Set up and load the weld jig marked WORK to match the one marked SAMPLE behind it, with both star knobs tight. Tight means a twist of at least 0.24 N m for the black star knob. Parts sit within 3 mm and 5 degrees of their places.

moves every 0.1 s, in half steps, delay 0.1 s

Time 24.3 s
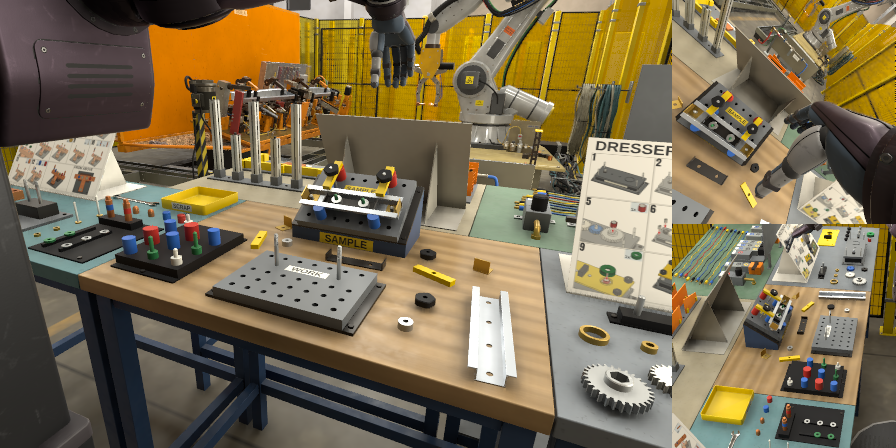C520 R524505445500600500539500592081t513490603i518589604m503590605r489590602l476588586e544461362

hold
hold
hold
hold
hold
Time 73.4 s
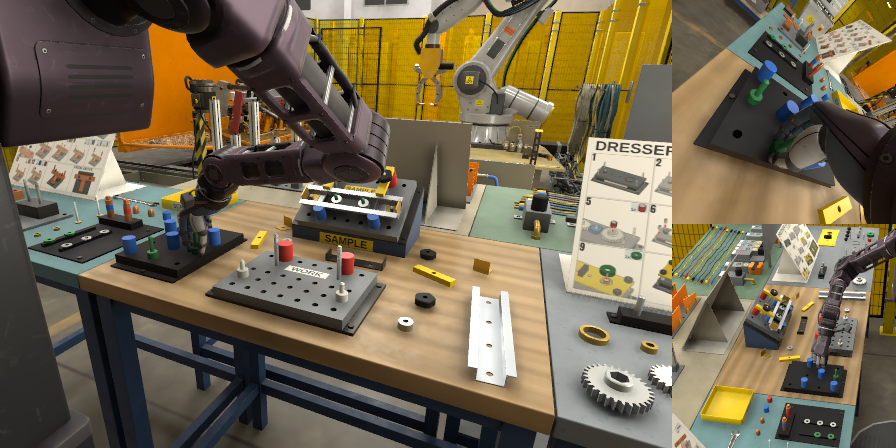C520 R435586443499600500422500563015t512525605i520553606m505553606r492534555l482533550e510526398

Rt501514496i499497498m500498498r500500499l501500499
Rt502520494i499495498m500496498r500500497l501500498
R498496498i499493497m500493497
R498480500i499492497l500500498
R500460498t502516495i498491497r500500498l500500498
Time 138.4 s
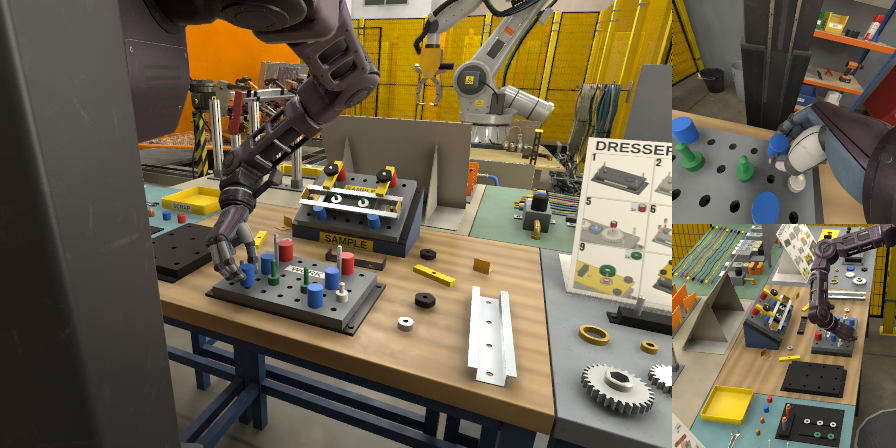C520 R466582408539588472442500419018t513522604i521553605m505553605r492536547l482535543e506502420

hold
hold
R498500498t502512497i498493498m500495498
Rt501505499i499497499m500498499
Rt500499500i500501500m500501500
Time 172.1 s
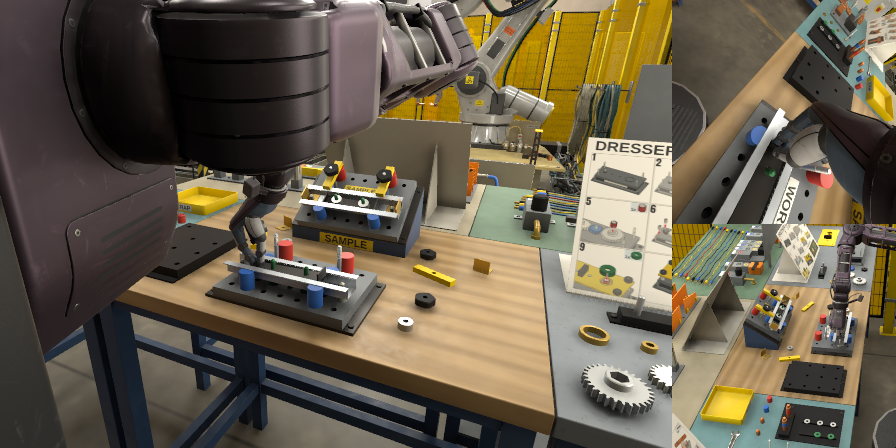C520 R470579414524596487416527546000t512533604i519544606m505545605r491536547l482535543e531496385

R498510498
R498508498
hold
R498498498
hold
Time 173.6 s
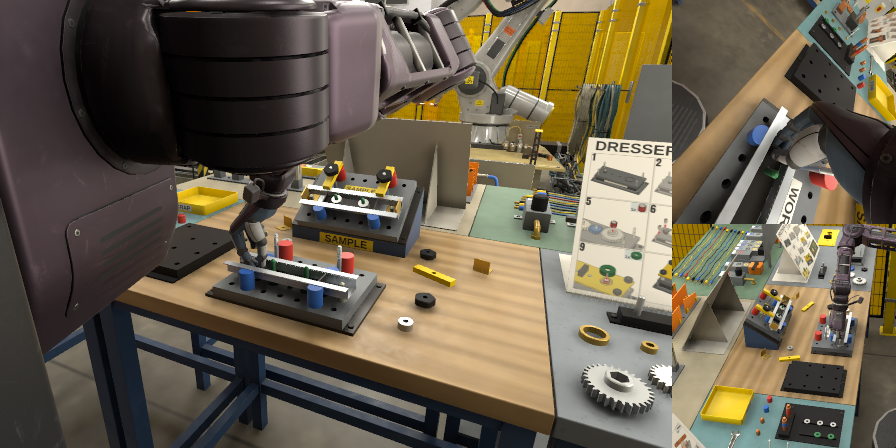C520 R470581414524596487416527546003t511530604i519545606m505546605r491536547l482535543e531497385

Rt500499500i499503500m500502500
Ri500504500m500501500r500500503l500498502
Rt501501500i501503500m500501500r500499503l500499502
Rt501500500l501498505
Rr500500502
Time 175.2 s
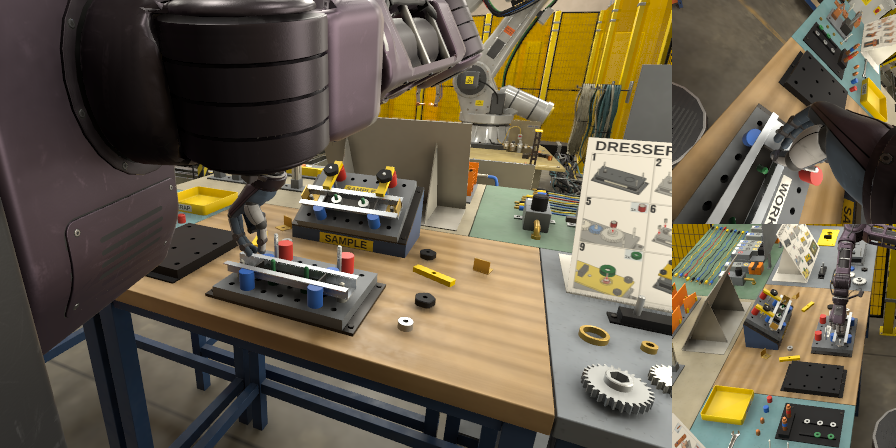C520 R470573415524596487416527546009t512529604i519550606m505550605r492534555l482533550e532493384

R531466484502490504500i500510500
R562470470504482508500
R590486459505474512500e588506421
R609502452505470514500i500501500
R613510450503468514500
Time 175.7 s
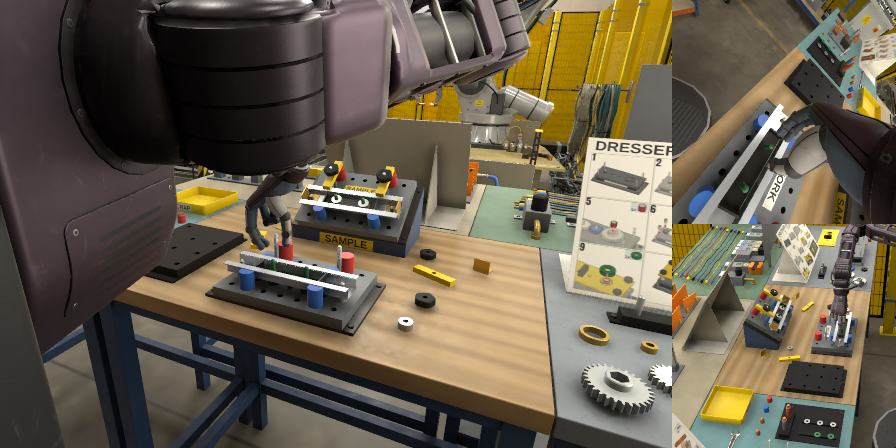C520 R481568410521598492410522537032t512517604i520562605m505562605r492534556l482533550e544492373

R613512450503466514500
R611512452503466514500
R613514452501466514500
R613518452501468514500e533528412
R612526454501468514500e522520431
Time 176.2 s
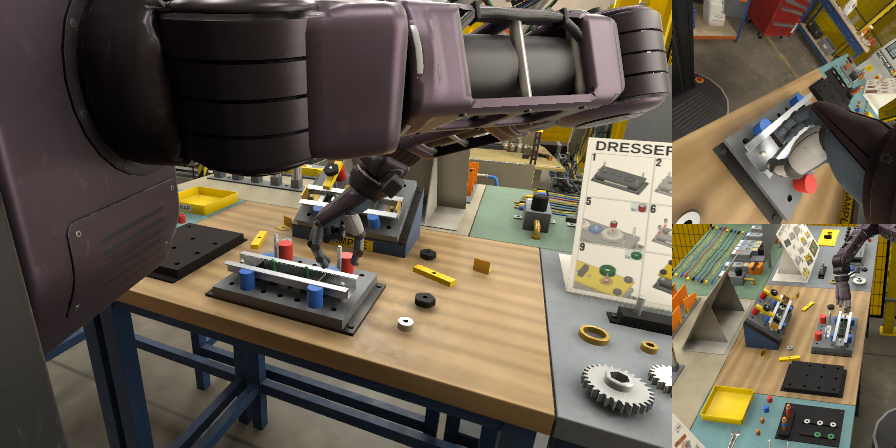C520 R509571398510600499401510511033t512517604i520562605m505562605r492534556l482533550e562502347

R602534458499470512500
R578546468498476508500
R551550479498484504500
R524542491
R508528498
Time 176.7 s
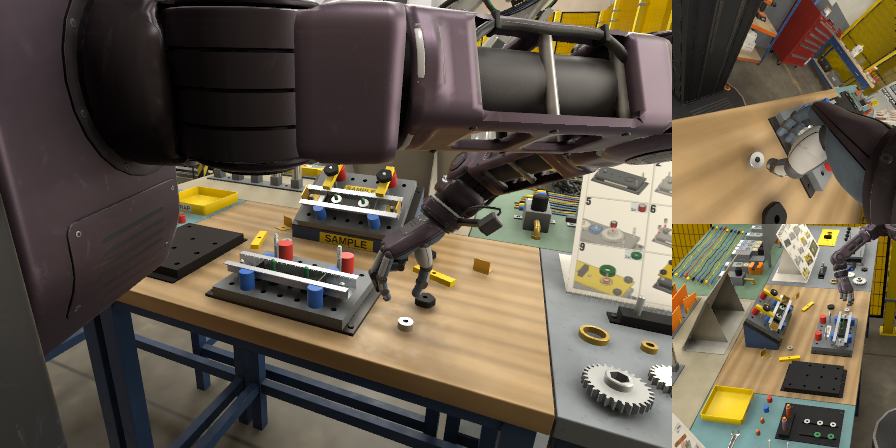C520 R530580389500600501401500490033t512517604i520562605m505562605r492534556l482533550e565507337

R500514500500500500500
hold
hold
hold
hold
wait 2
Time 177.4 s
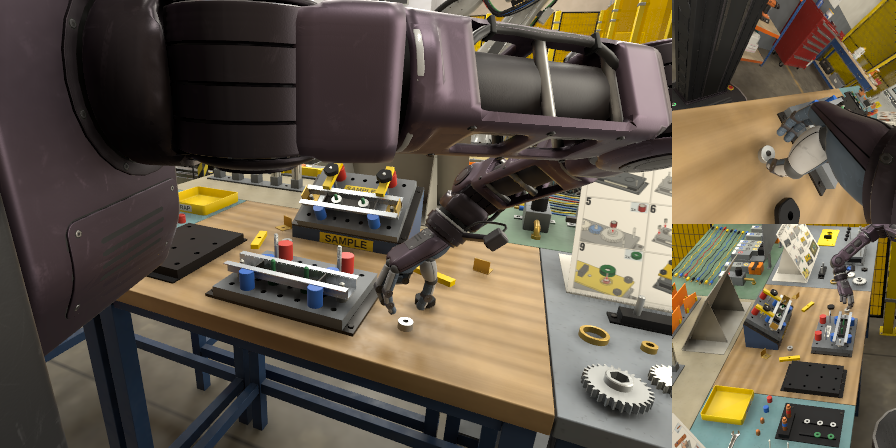C520 R532584389500600500401500489033t512517604i520562605m505562605r492534556l482533550e565508338

R498498502
hold
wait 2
R500514498
R500528498
R500534498
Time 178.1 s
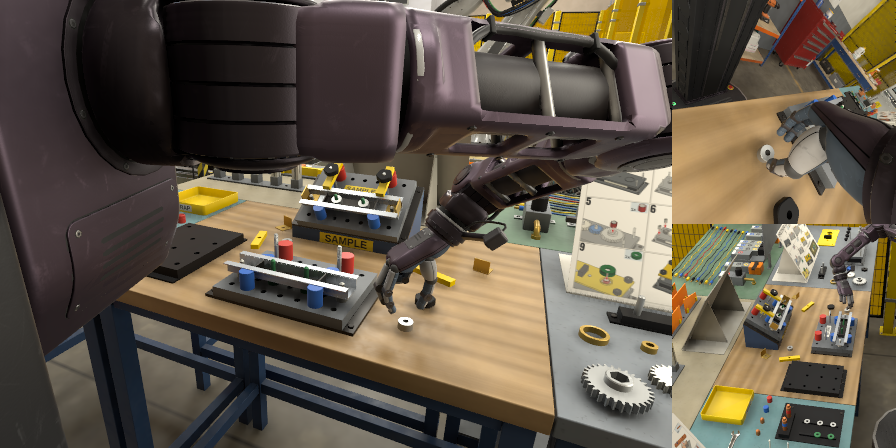C520 R532585389500600500401500489033t512517604i520562605m505562605r492534556l482533550e564508338

R498530498
R498522498
R498514498
hold
hold
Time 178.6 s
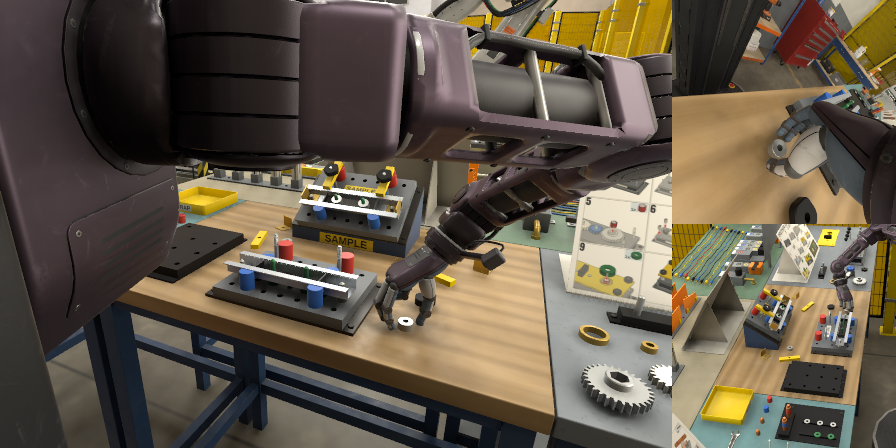C520 R532591389500600500401500489033t512517604i520562605m505562605r492534556l482533550e564511340

hold
Rt500505500i500495500m500496500
hold
Ri500495500m500496500
Rt500504500i500495500m500496500
Rt500504500i500495500m500496500
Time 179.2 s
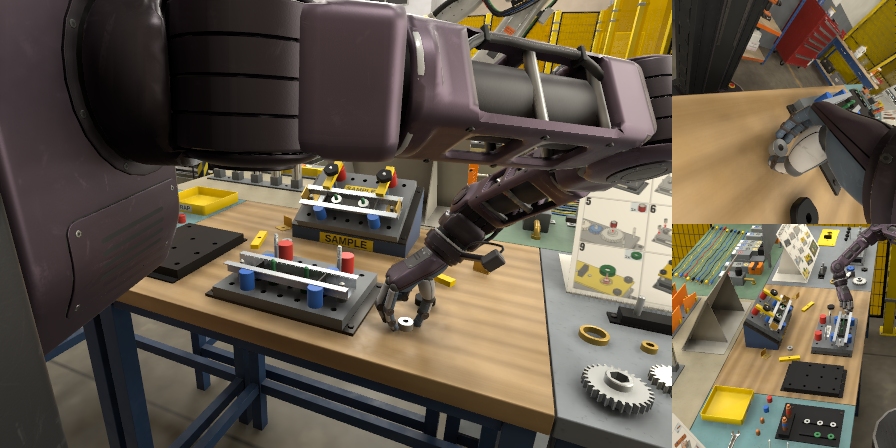C520 R532592389500600500401500489024t512521604i520557605m505558605r492534556l482533550e564511340

Rt500504500i500495500m500496500
Rt501500500i500499500m501500500
Rt501508498i499496499m500497499r500500499
Rt502516495i499493497m500494497r500500497l501500498
Rt502521492i499490496m499491496
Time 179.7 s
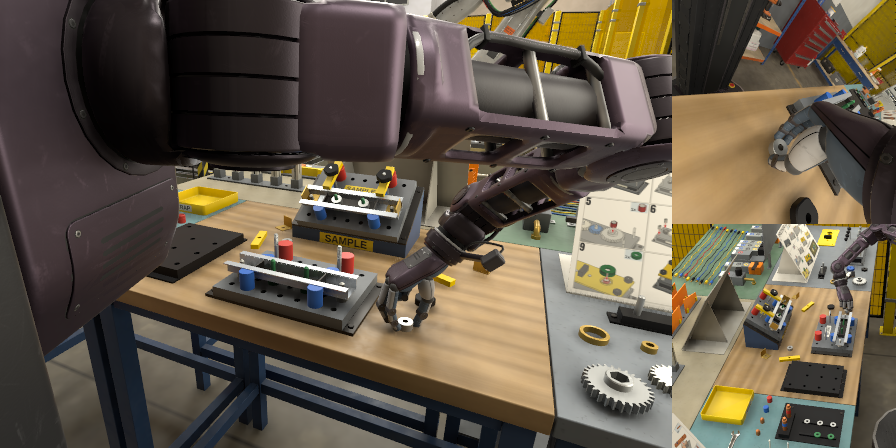C520 R532592389500600500401500489019t513523605i520554606m506555605r492534555l482533550e564511340

R498496500t502519493
R496480500t502519494i498489497m500491497r500500498l501500498
R490458503500502498500r500500498
R472438510500508500500r500500498l500500498e505476488
R453428519500514500500r500500498l500500498e504472494
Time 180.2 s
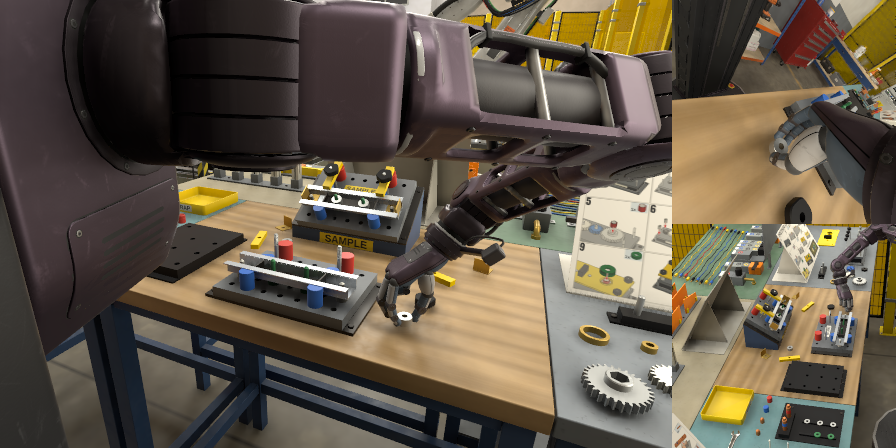C520 R531588389500600500401500489016t512525604i520553605m505554605r492534552l483533547e564510339

R429434528498520500500e499476510
R412448533498524500500t502519493r500500498l500501498e495480524
R400462540500526502500e488484539
R396472542500528502500e485484547
R394480542500528502500m499491496r500501499l500501499e477486559
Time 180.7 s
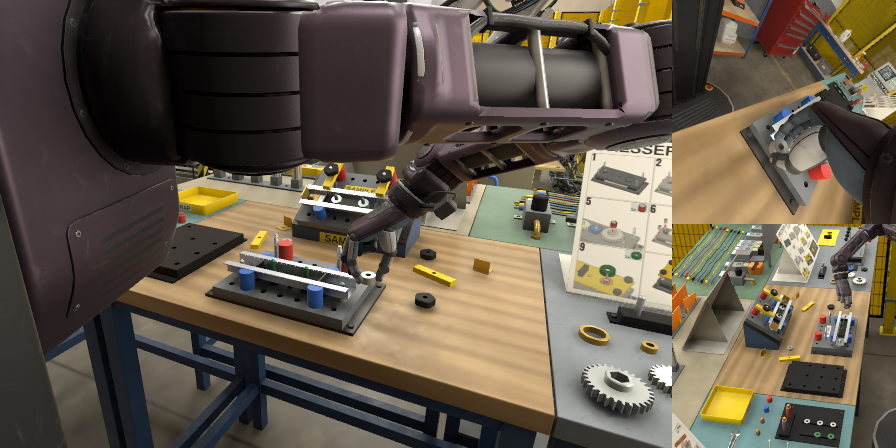C520 R515574396500600500400500506016t512525604i520553606m505554605r492534549l482534544e563504343

R394482542500530502500e470478568
R392482542502530502500
R396484540502528500500
R406490535502526500500r500501499l500501500e458480566
R420496531502522502500
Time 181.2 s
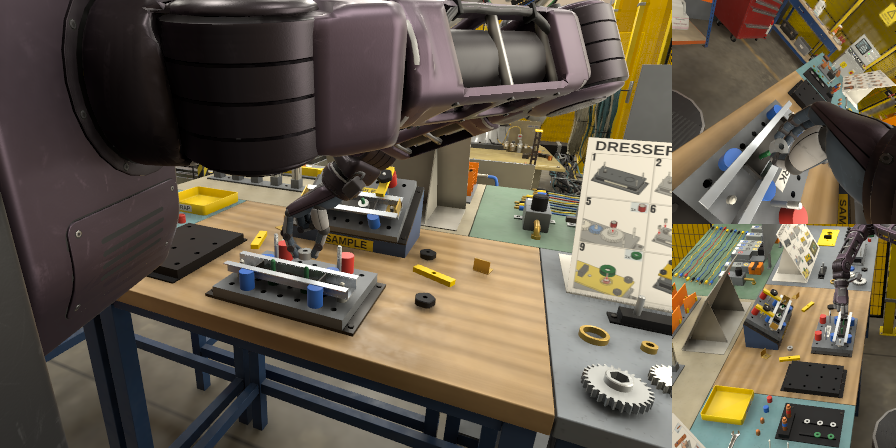C520 R490570406499600500404500529016t512525604i520553606m504554605r492535548l482535543e555498360

R445508521502516502500
R467516514
R484516505500504500500
R492512500
R496506498
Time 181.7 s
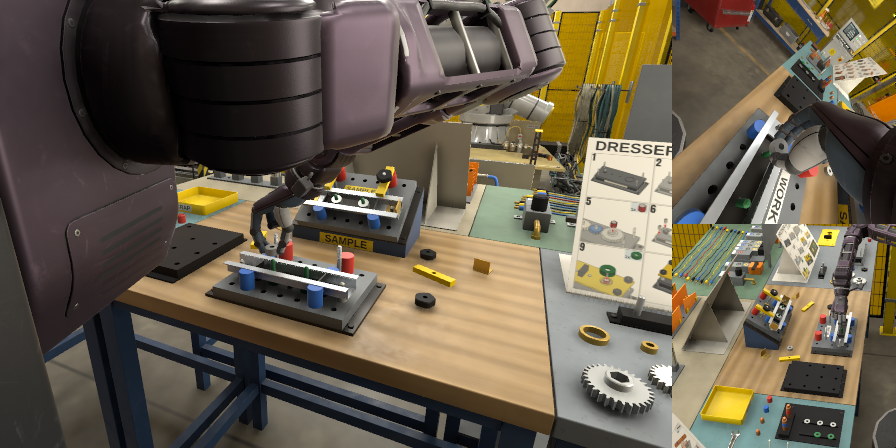C520 R478572411499600500408499540016t512525604i520553606m504554605r492536547l482535543e548497370

R498502498502500500500
hold
hold
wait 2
R498500500
R500504500
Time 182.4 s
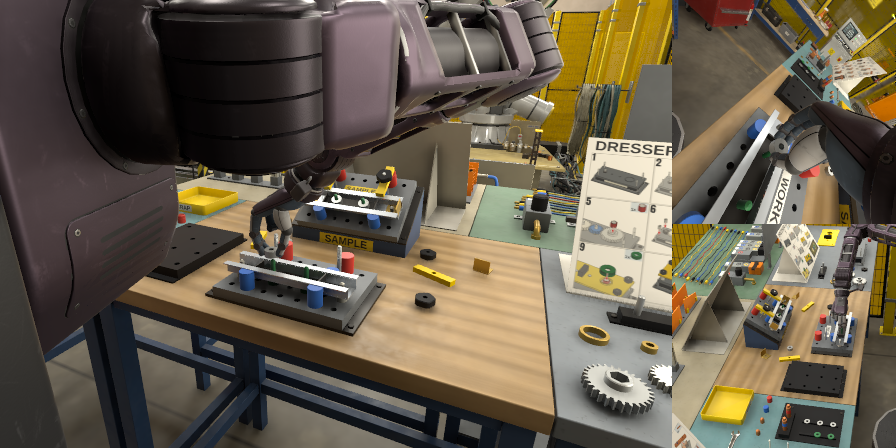C520 R477572411499600501408498540016t512525604i520553606m504554605r492536547l482535543e548497370

R502506500e508514494
R502508498e508518494
R500506498e508516494
R498506498e502514498
R498508500e500510500
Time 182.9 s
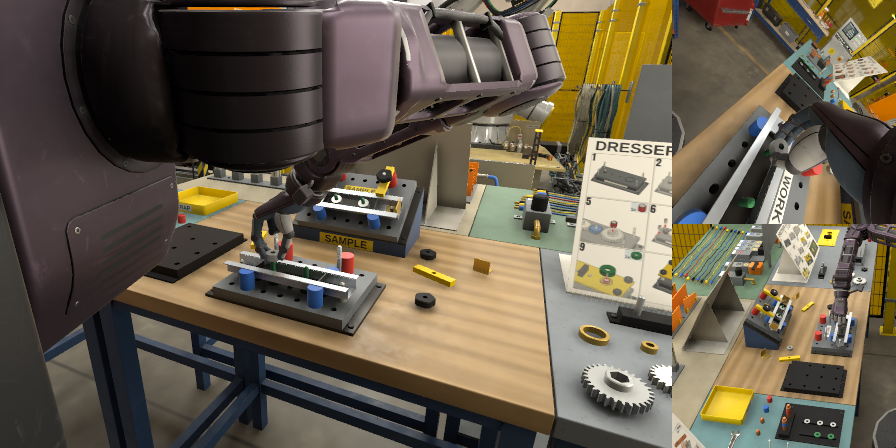C520 R478574411499600501408498540016t512525604i520553606m504554605r492536547l482535543e549500369

R498510498
R498510498
R498510498
R498510500
R498510500
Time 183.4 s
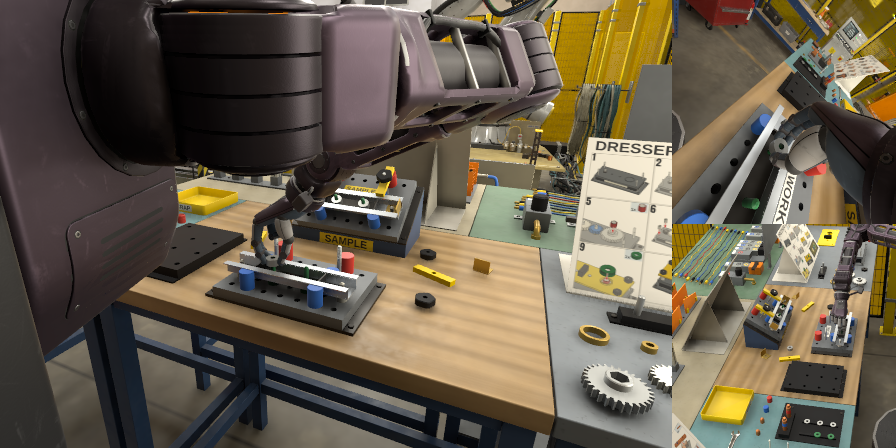C520 R478576411499600501408498540016t512525604i520553606m504554605r492536547l482535543e548502370

R498510498t502518494i498488496r499501500
R498512498
R498512498
R498512498
R498510498
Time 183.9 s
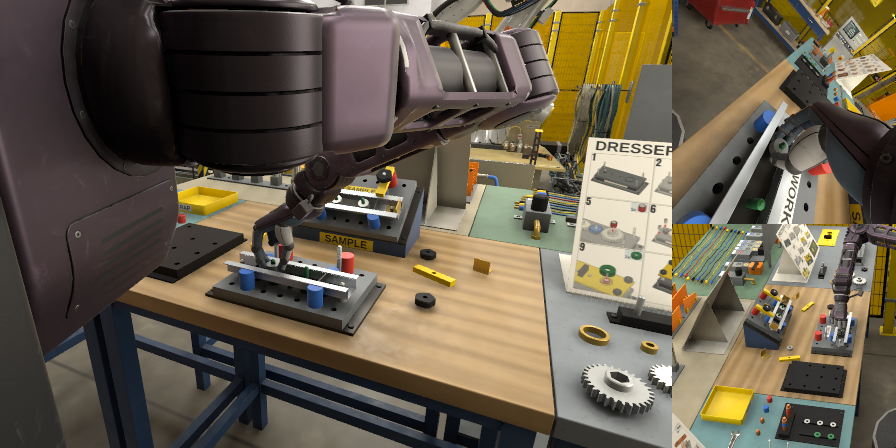C520 R478579411499600501408498540016t512525604i520553606m504554605r491536547l482536543e548504370

hold
hold
R498500500
hold
hold
hold
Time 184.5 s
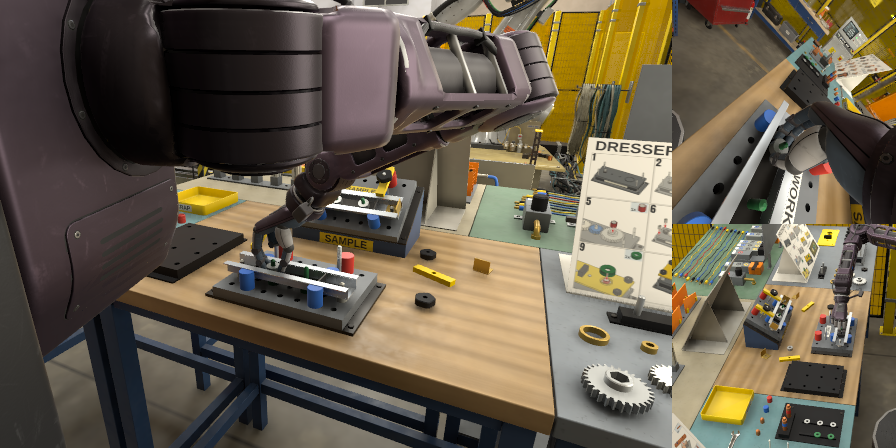C520 R478580412498600501408498540016t512525604i520553606m504554604r491536547l482536543e548504370

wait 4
Rm500493498
Rt501509498i499495498m500496499
R498502498t500499500i500501500m500500499
R498504498t500498500i500502500m500502500
Rt500496500i500504500m500505500
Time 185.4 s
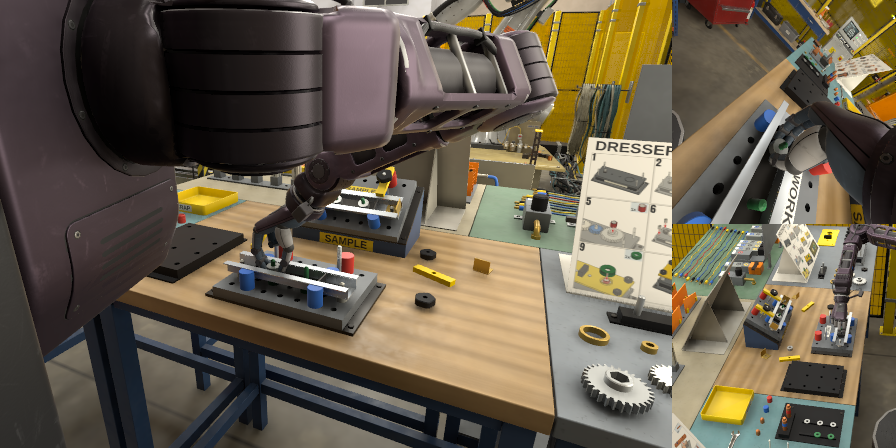C520 R478580412499600501408498540019t512523604i520554606m504554604r491536547l482536543e548504370

hold
hold
Ri500501500
Rm500504501
hold
Rm500505501
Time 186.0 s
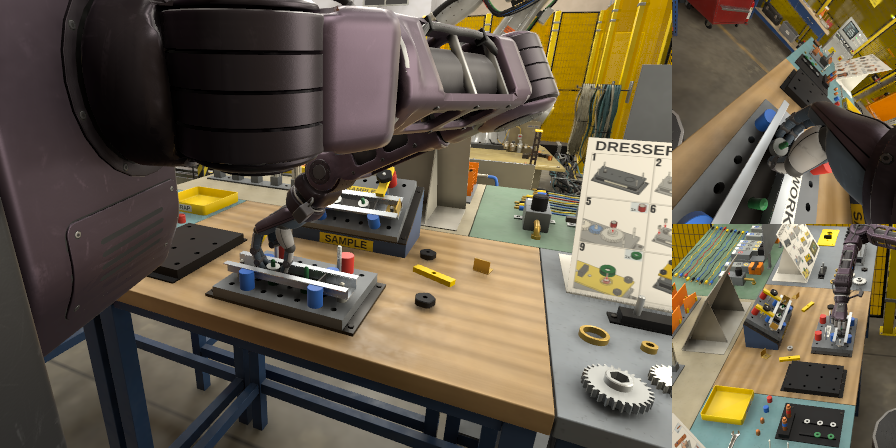C520 R478580411498600501409498540025t512520604i520558605m504556604r491536547l482536543e548504370

R498490500
R496470502500502498500m500505501
R495446518500512500500
R496428540500528500500i500501500m500498500r500498502l500498502
R498428566500544500500m501498500r500499502l500499502
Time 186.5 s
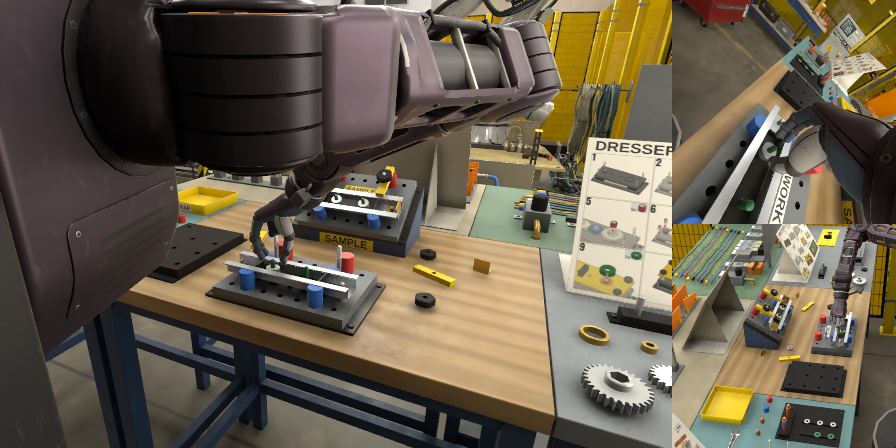C520 R478573414499600501411498545027t512520604i520558605m504561605r491536547l482535543e548502370

R497438584500556498500r500499505l500498504
R495452592500562498500t501500500
R495460598500566498500r500500502l500500502e458480538
R495466598500566500500r500500502l501500501e452484541
R495468598502564500500l501500501e446488543
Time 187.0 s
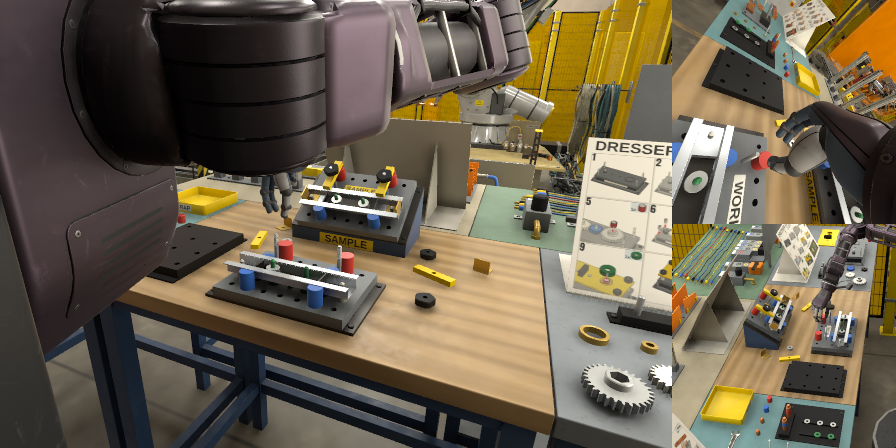C520 R478561435500600500442500581027t513520604i520559605m505559605r491535552l481533547e542495375

R495478596502564500500e442496543
R497490598502566498500r500500502l500500501e431502548
R495518594500564498500l500500501
R495546590500562498500l500500501
R496576574502550500500r500499501
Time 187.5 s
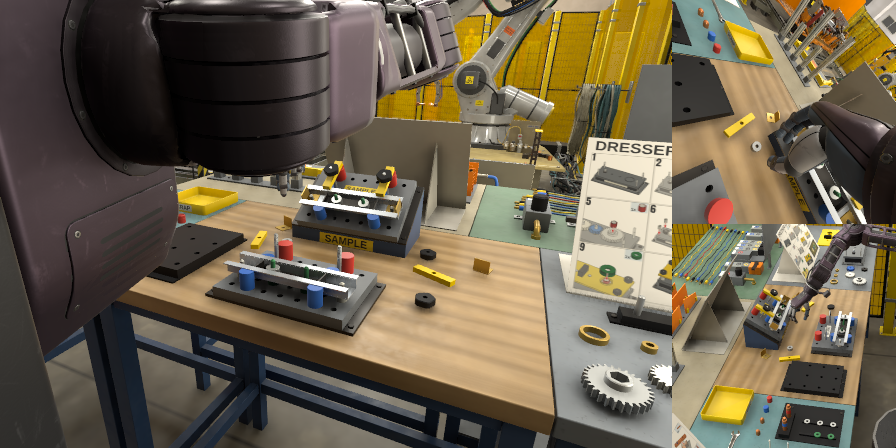C520 R477559458500600499491501600027t513520604i520559605m505559605r491535555l482533549e527494387

R499596552502536500500l501500501
R500598530502522498500e447568519
R499588512e463558510
R498564504502504498500e474538505
R498542500e486524501
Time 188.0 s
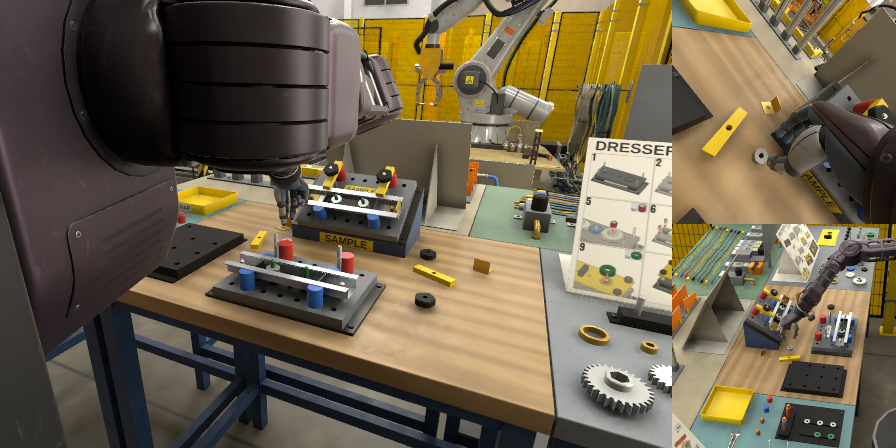C520 R477580468500600500515500599027t513520604i520559605m505559605r491534556l482533550e512509394

R498520498e494516500
Re498506500
hold
hold
hold
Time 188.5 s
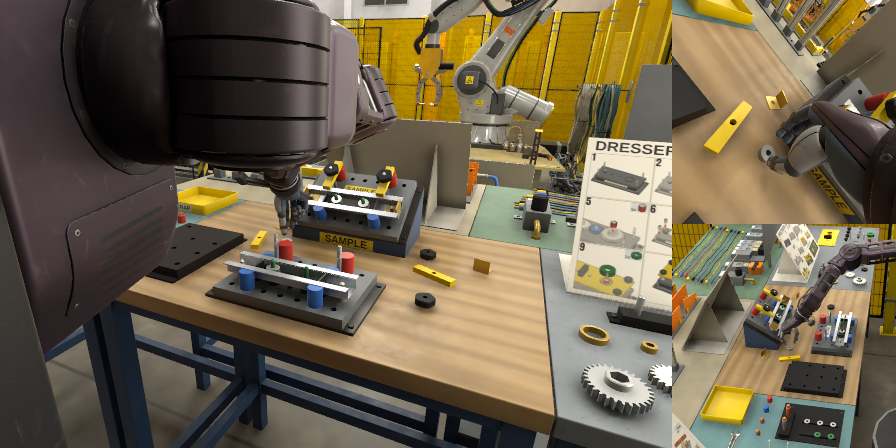C520 R477584468500600500515500599027t513520604i520559605m505559605r491534556l482533550e510512394

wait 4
R498514496t500497500i500503500m500503501
R498528496
R498534496
R498530498m500501500
R498522498
R498514498
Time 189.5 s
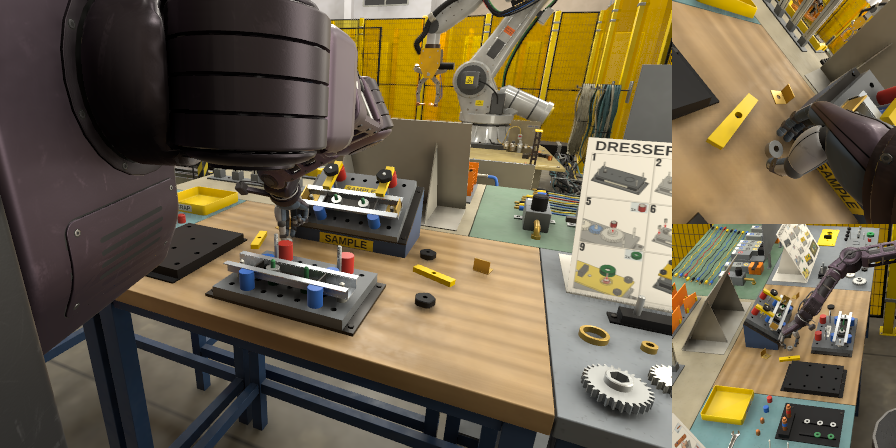C520 R477590468500600500515500599032t513517604i520562606m505562606r491534556l482533550e509516394

hold
hold
Rm500502500
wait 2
Rt500505500i500494500m500495500
hold
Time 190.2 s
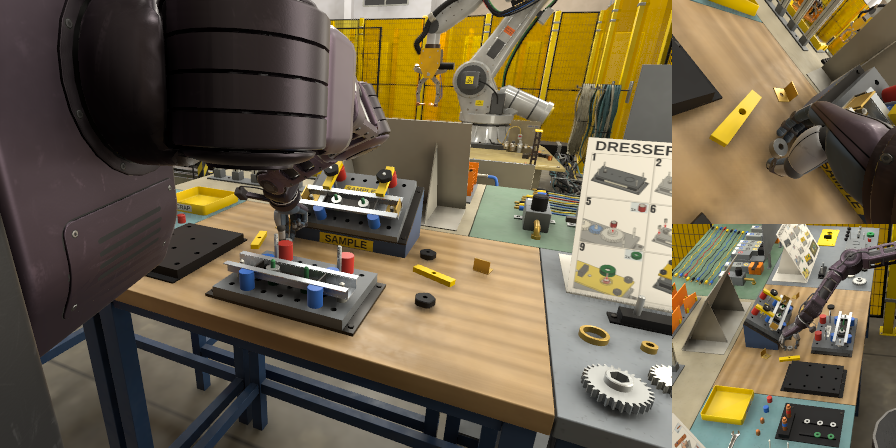C520 R477591468500600501515499599032t513517604i520562606m506561605r491534556l482533550e508518394

Rt500505500i500494500m500495500
Rt500504500i500494500m500495500
Rt500504500i500494500m500495500
R498500498t500499500i500494500m500499500
Rt500507498i499496498m499497498r500500499
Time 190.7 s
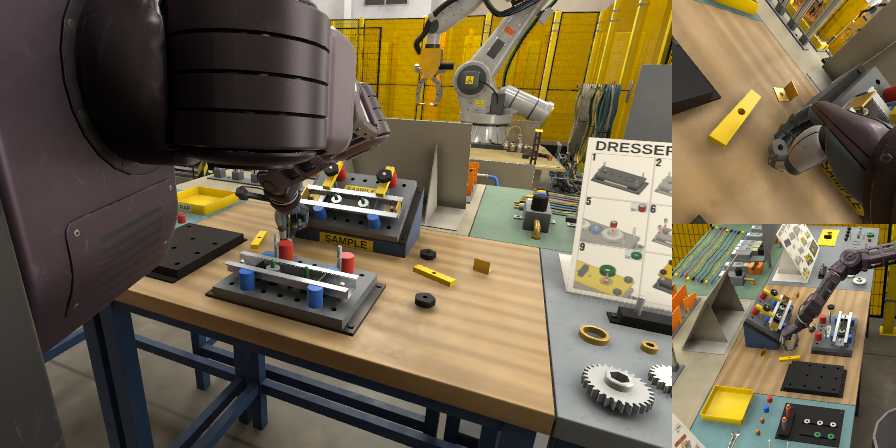C520 R477592468500600500515500599019t513522605i520553606m506554606r491534556l482533550e508518394

Rt501516495i499494497m499494497r500500497l500500498
Rt502523492i499492496m499491496
Rt503521493i499491497
R500488498t502514496i499493498m500493498r500500498l501500498
R500468496t502515495i498492497m500492497r500500498
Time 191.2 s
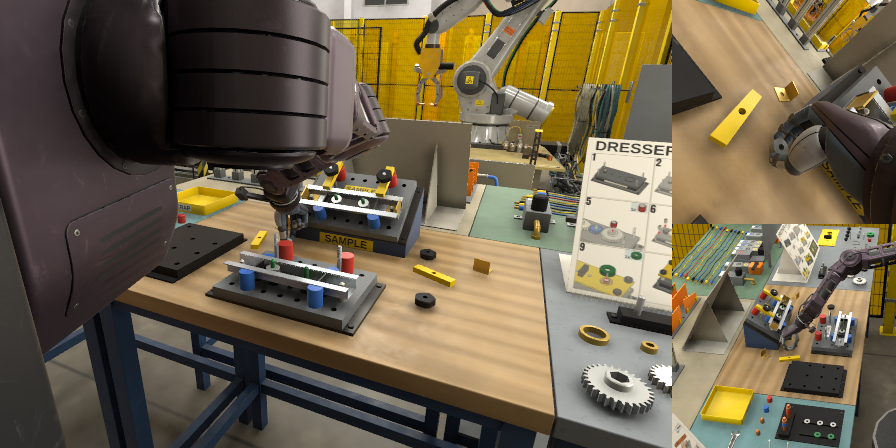C520 R477592468500600500515500599016t513524604i521552605m505553605r491534553l482533548e508518394

R503444486500494502500t501513497i498492498m500493498r500500498l501500498
R506426470500484502500t501513496r500500498l500500498
R513422447500470500500t501515496m500493497r500500498e581432475
R518430423500456500500t502517494i499491497m500492496r500500498l500500498
R521448405500444500500t502519494i498490497m500491496r500501498
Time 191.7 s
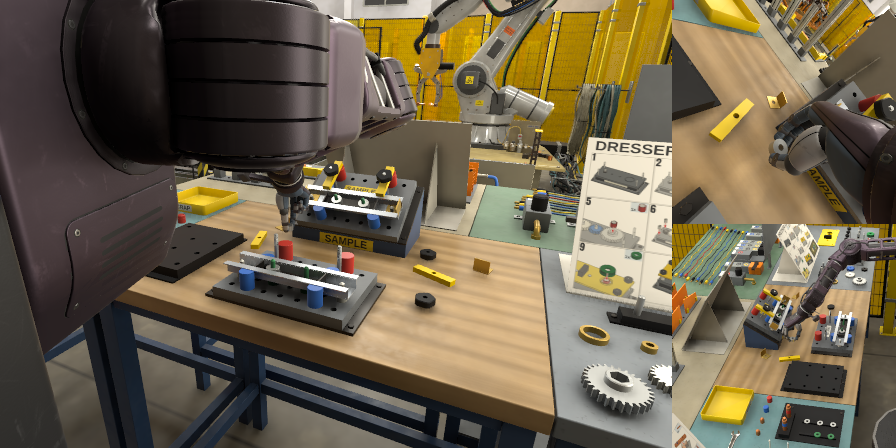C520 R478579463500600501505499600017t513524604i520552605m505553605r492533550l482533545e518508392

R522464397500440502500t502520493i498490496l500501499e595458443
R522480395500438502500r500501499l500501499e585464439
R522490395498438500500r500501499
R522496395498438500500e567482438
R524496394498438502500e566492432
